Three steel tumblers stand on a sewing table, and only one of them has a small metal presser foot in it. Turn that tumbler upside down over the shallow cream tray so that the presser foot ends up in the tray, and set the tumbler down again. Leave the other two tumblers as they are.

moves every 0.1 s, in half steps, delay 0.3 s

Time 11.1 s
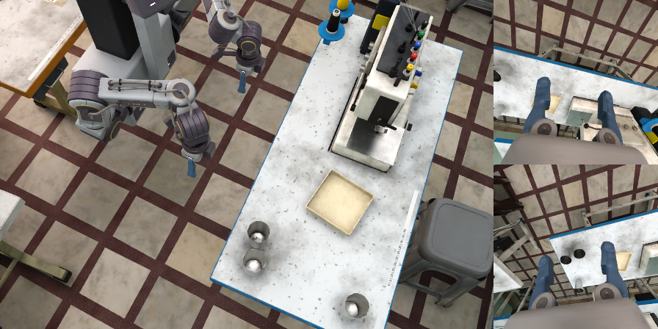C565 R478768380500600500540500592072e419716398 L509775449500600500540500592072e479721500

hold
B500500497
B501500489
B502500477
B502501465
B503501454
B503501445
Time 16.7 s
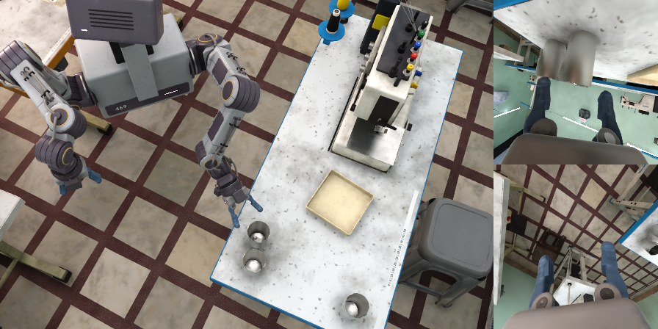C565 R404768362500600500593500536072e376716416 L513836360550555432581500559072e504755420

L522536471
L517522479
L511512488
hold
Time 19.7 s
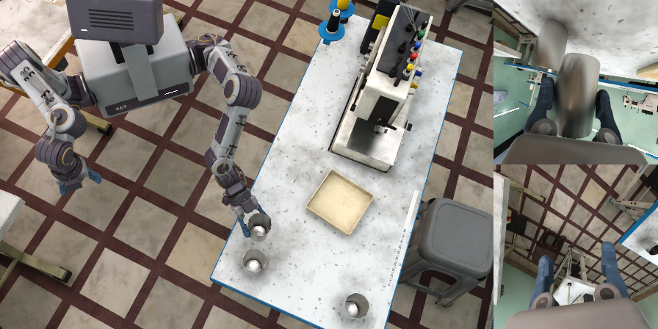C565 R404768362500600500593500536072e376716416 L519829352549555432581500559062e506751423

L589502542513500490500
L613506555518502485500
L628508561522504483500
L634510566526504482500
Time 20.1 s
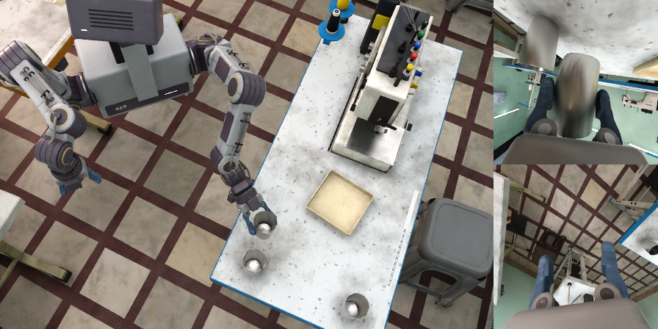C565 R404768362500600500593500536072e376716416 L527829356551555434581496559062e510750425

L634510566528506482500e555494549
L635512568532508481500
L634514566534510483500
L632516567536512483500
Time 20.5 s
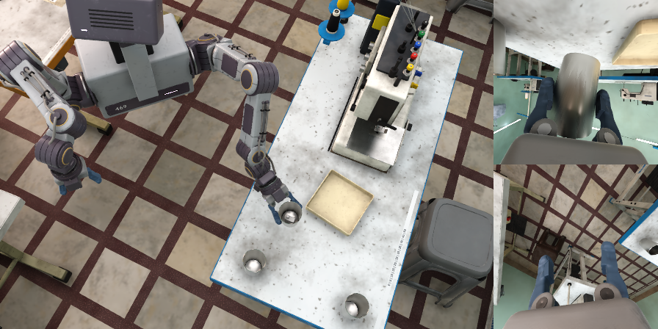C565 R404768362500600500593500536072e375716416 L549830366555559441581480555062e519748433

L632516565538514483500
L630518565542518482500
L626518563542520484500
L617518561542524486500
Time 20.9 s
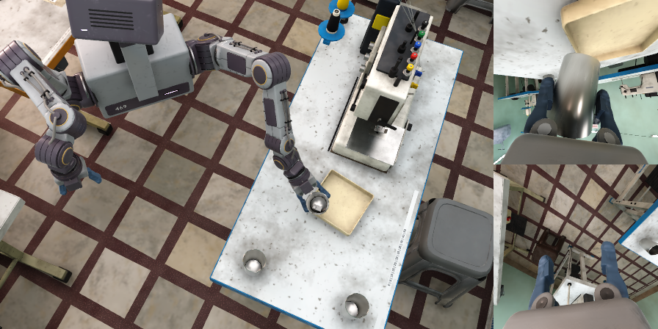C565 R404768362500600500593500536072e375716416 L571833377558564449581461544062e526749439

L604516554541526488500
L578514542533522489500
L552510527525516492500
L526506513514510496500
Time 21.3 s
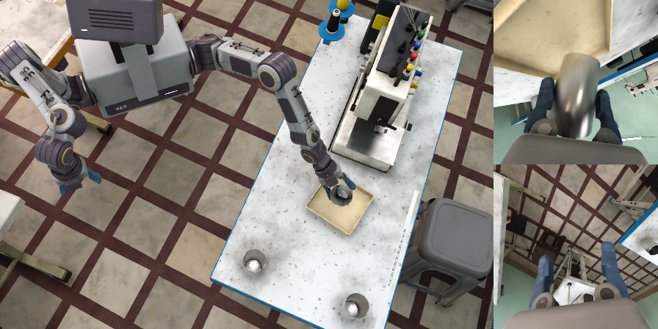C565 R404768362500600500593500536072e375716416 L593837388557571459582445518062e530754440

L511502505
L504500501
hold
hold
